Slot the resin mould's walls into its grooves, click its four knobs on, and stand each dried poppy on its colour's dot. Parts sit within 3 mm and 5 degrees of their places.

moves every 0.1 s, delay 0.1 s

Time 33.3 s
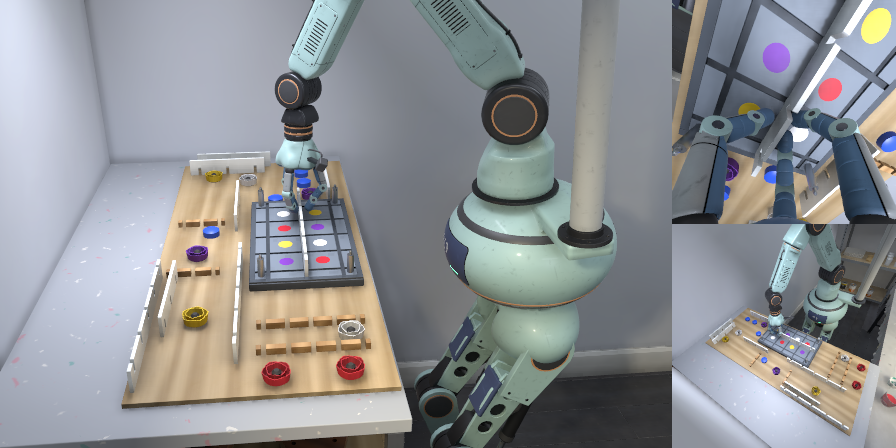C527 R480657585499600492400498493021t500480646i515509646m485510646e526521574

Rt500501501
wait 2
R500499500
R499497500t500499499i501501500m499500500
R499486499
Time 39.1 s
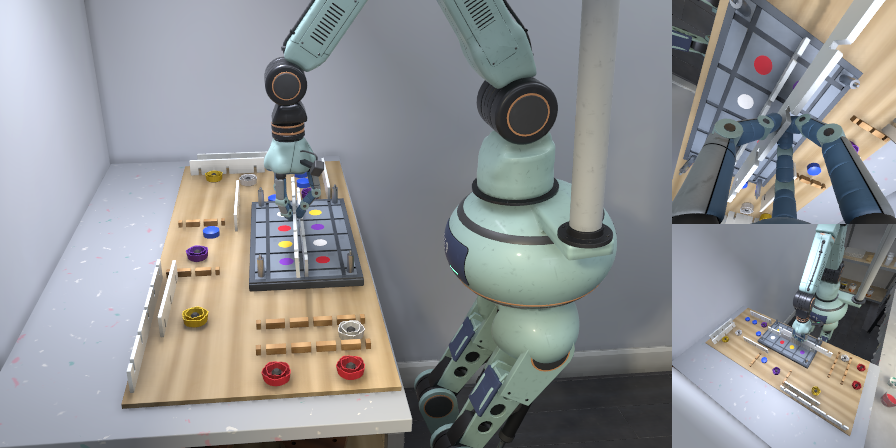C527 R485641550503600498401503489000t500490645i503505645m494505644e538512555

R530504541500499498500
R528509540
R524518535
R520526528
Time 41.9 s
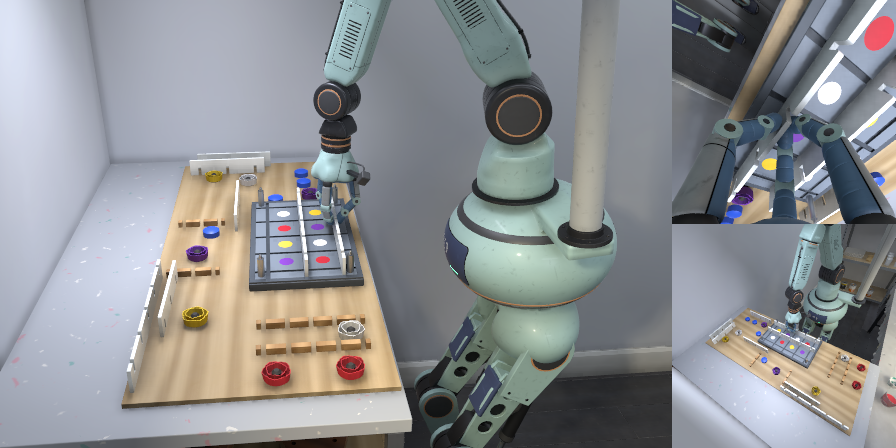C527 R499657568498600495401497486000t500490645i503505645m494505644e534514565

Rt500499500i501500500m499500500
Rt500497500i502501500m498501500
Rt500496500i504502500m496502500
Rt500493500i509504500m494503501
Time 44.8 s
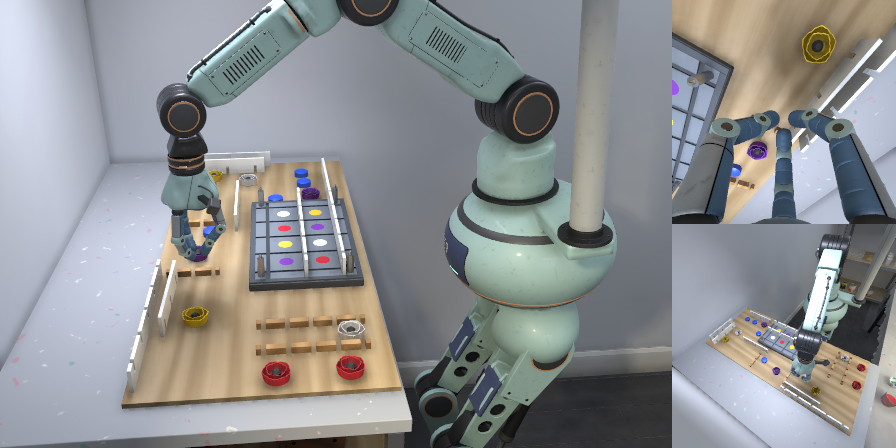C527 R434645511501600500401501490012t500486646i512507647m488507646e508544536

R461505465
R464510468500501501500
R477515480
R490518492500500501500
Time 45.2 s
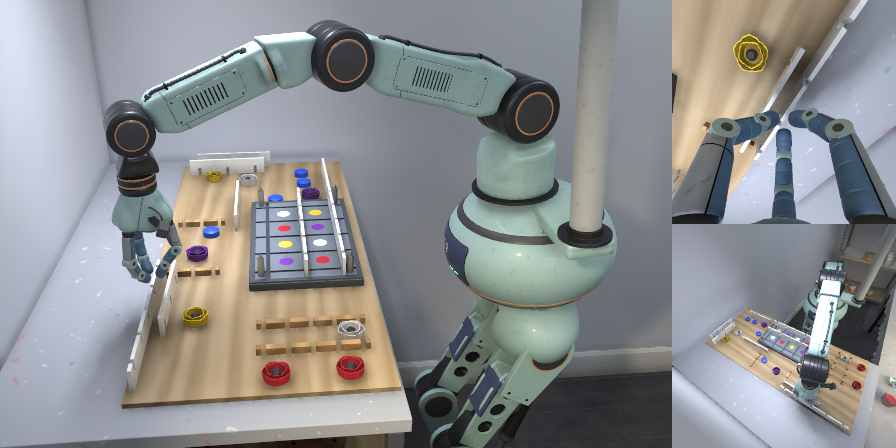C527 R420650498502600501400502491012t500486646i512507647m488507646e499568529

R497511499
R499504500
hold
hold
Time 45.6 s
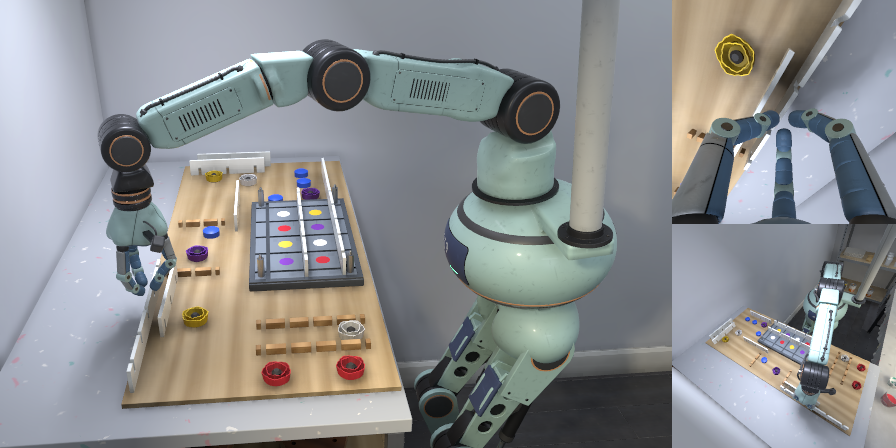C527 R420653498501600501400501491012t500486646i512507647m488507646e498571528

R500507500
R500514500t500505500i496498500m504498500
R499516500
R499513500t500505500i496497500m504498500
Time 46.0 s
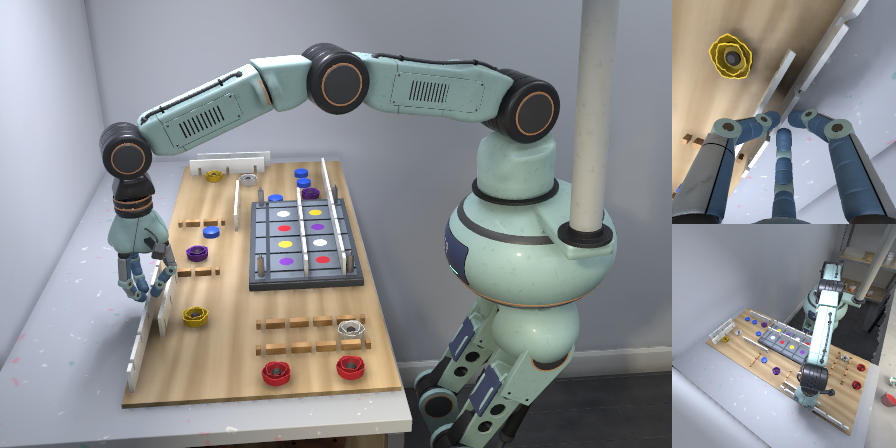C527 R419657498501600501400501491007t500488647i509507647m490507647e498573528

R500509500t500499500i496497500m504497500
Ri496496500m500499500
Rt500501499i495496499
Rt500519490i481487485m519487486
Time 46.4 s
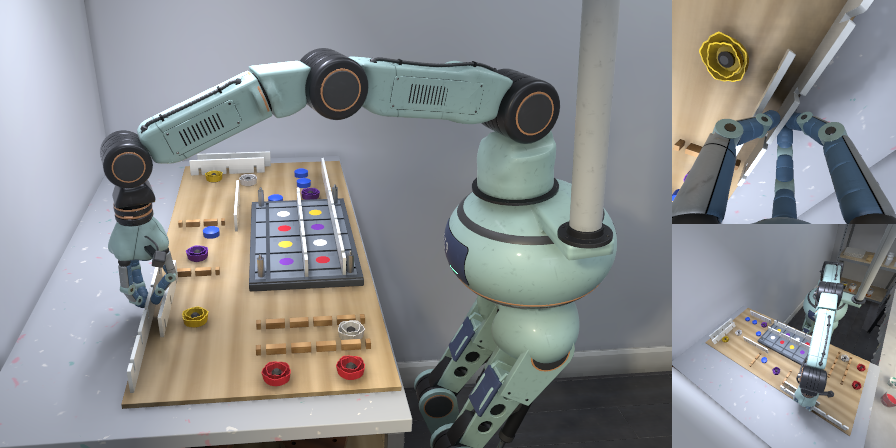C527 R420659498501600501400501491005t500487647i506505648m492506647e498574528

R500499500t500534476i465478463m536478464
R500496500t500542463i459474442m543474444
R500493500
R500492500
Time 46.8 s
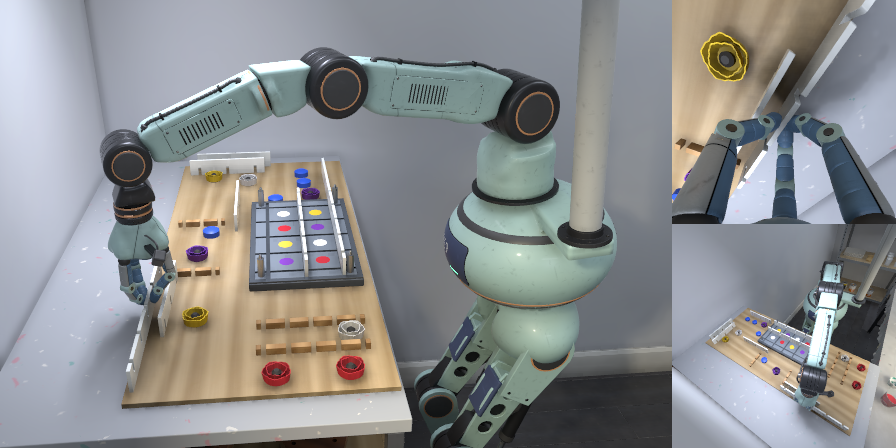C527 R420658498501600501400501491000t500490646i504505646m495505645e498573528

R500494500t500540465
hold
hold
hold
R500486500
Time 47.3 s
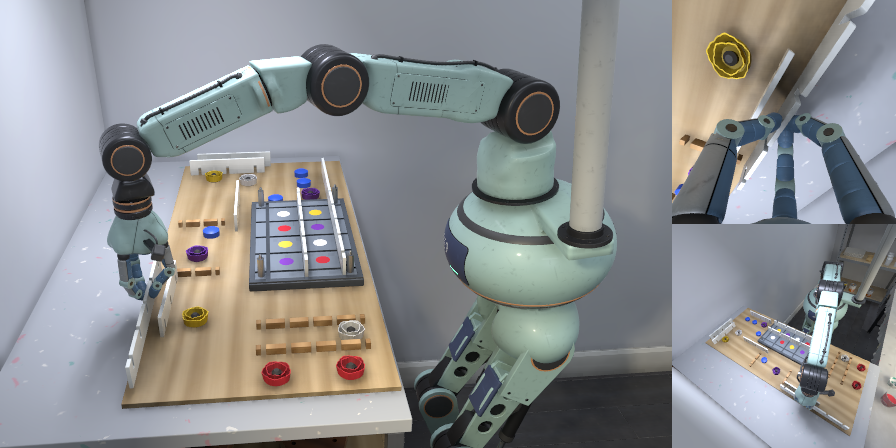C527 R420656498501600501400501491000t500490645i504505646m495505645e498573528

R501472501
R504461506499500501500
R509461514
R516470527
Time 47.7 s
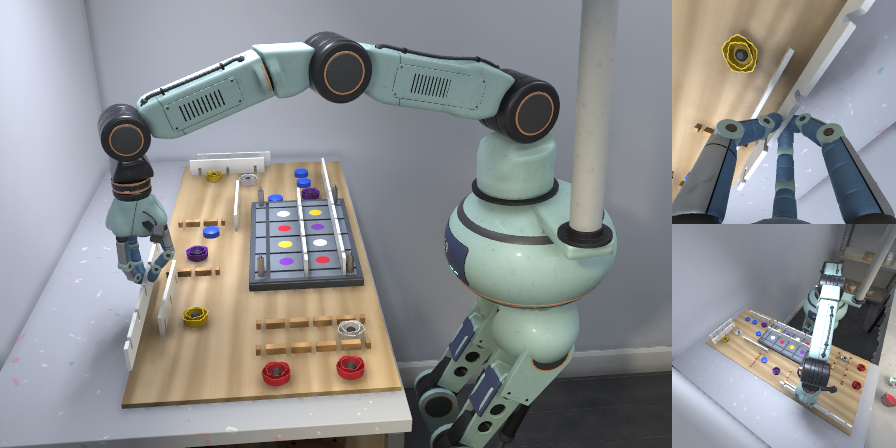C527 R421644499500600500400500491000t500490645i504505646m495505645e501560531

R524484538500500501500
R528493543
R528496544500500501500
R527499544
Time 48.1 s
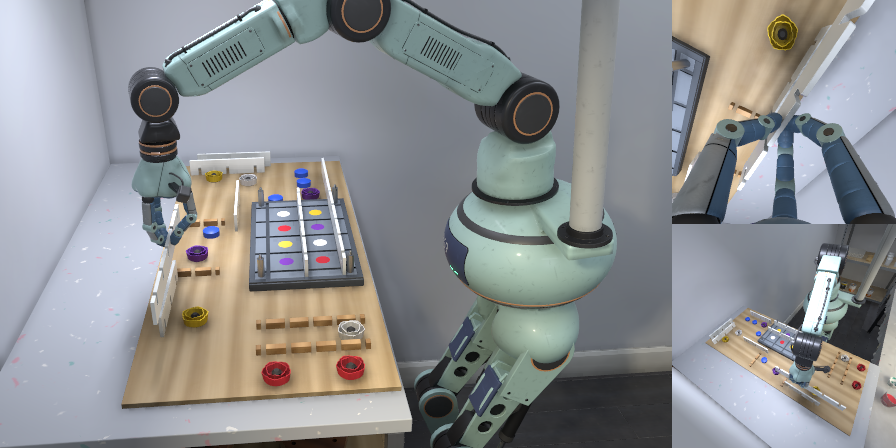C527 R432637518498600499400497491000t500490645i504505646m495505645e510538540

R528500544500500501500
R528500544
R528500544500500501500
R528500544
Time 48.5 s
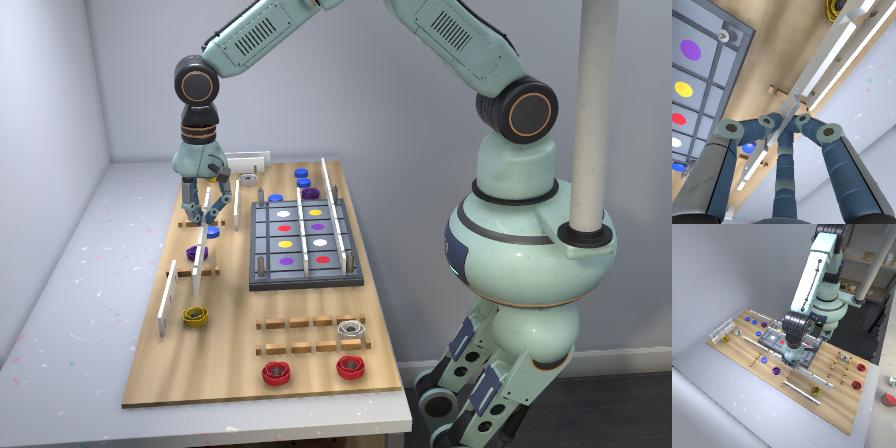C527 R443637535496600499401496491000t500490645i504505646m495505645e519526550

R527500543500500501500
R527500544
R527501543500500501500
R527504543
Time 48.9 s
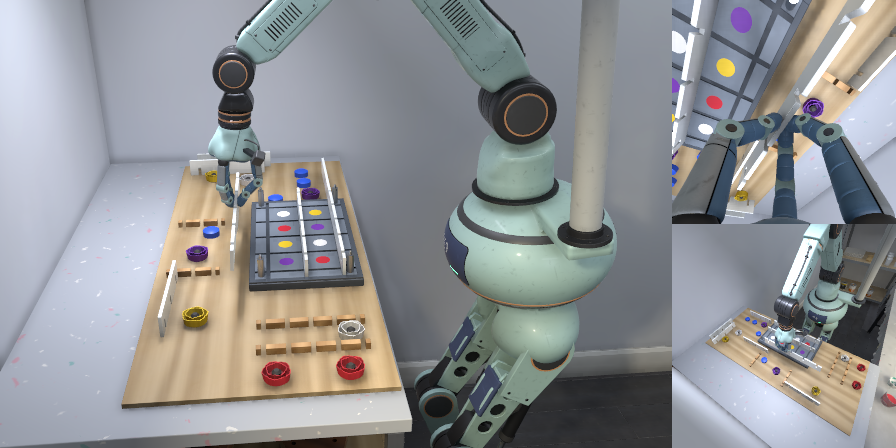C527 R455637554494600498401494491000t500490645i504505646m495505645e527518558

R526509541500500501500
R519521530
R510531517
R504532507
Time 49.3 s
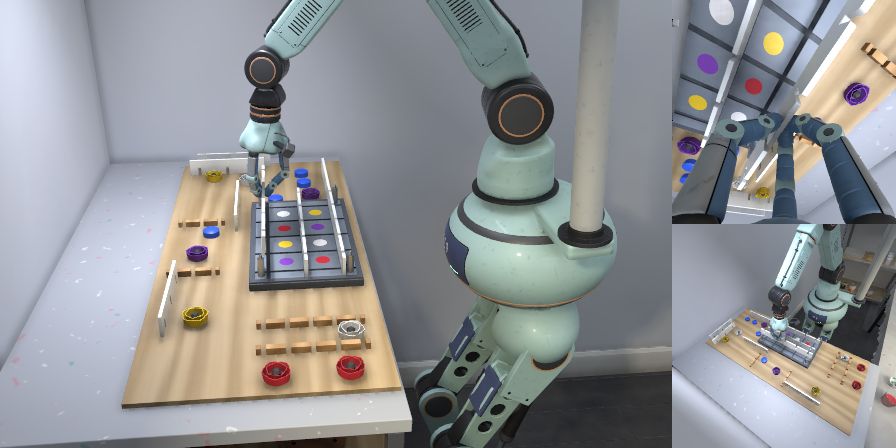C527 R464644569492600498401492491000t500490645i504505646m495505645e527519564

R500523502
R500513500
hold
hold
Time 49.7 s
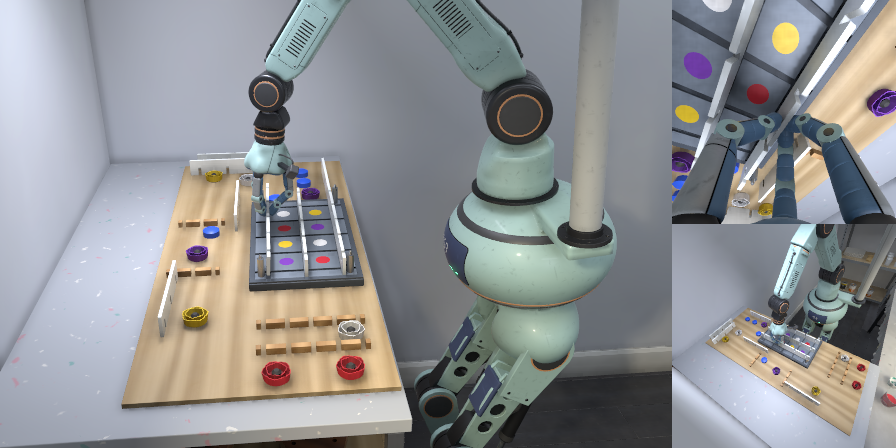C527 R465653570493600498401492491000t500490645i504505646m495505645e523522565

hold
R500501500499500501500
R500502500498500503500
R500503500
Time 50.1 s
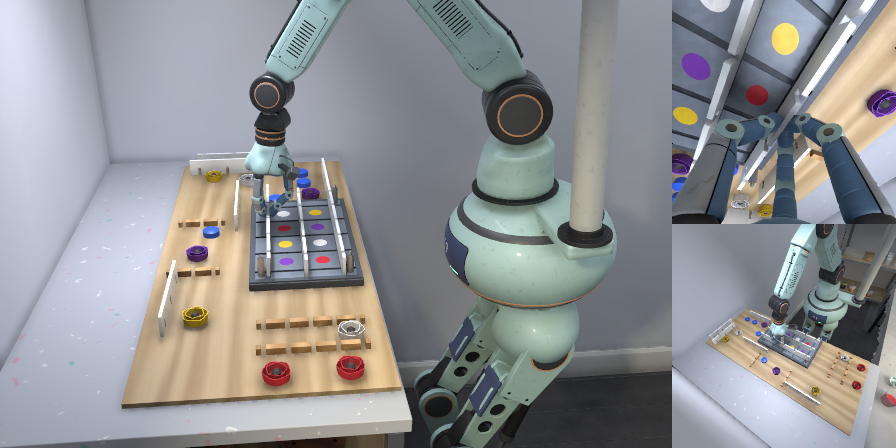C527 R465653570490599496401490491000t500490645i504505646m495505645e523522565

R500503500
R500503500
R501502500
R502501500500500499500
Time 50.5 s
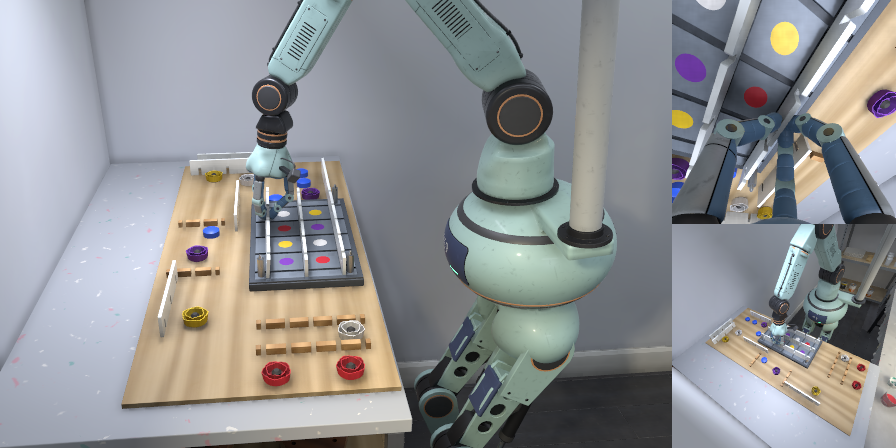C527 R465654570490599496401490491000t500490645i504505646m495505645e523522565

R501501500500500498500
R499502500500500496500
R497502499500500494500
R497502499500500495500
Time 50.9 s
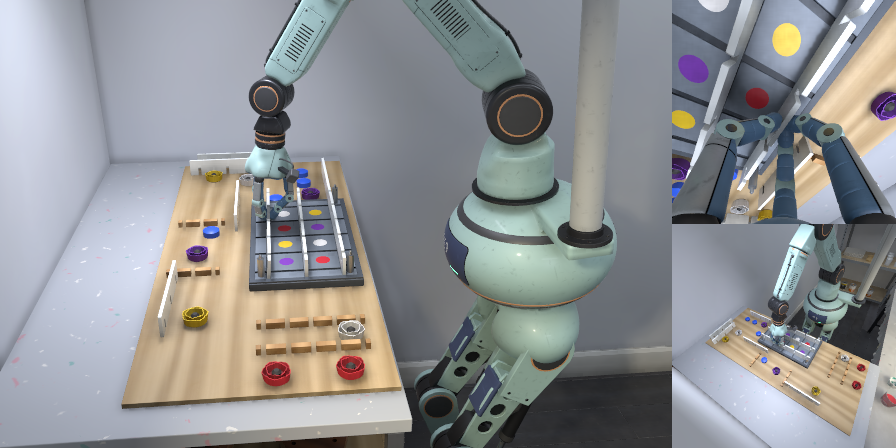C527 R465655570496600496401495491000t500490645i504505646m495505645e521524565

R498501500500500497500
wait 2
R500501500t500532476i465478461m535478462
Rt500512494i485491490m514491490
Rt500499500i501500500m499500500
Rt500497500i502501500m498501500
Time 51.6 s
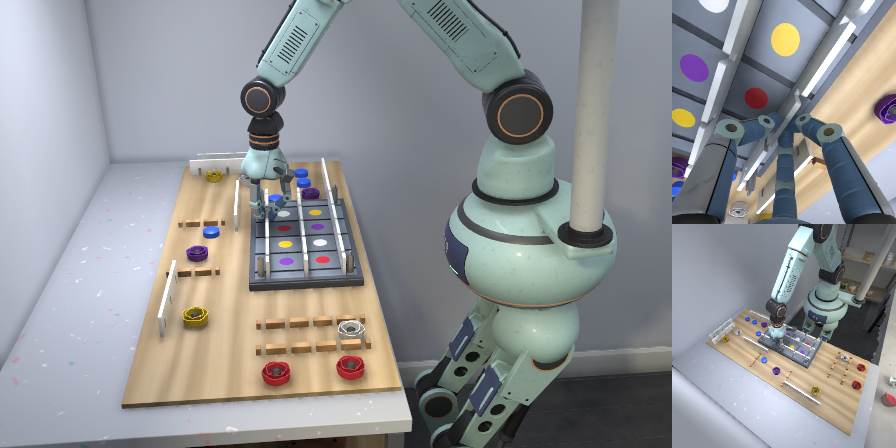C527 R464655570498600497400498491001t500489646i505506646m494506645e520525565

Rt500495500i504502500m496502500
Rt500492500i509504500m492503500
Rt500491500i509503500
Rt500497500m494502501
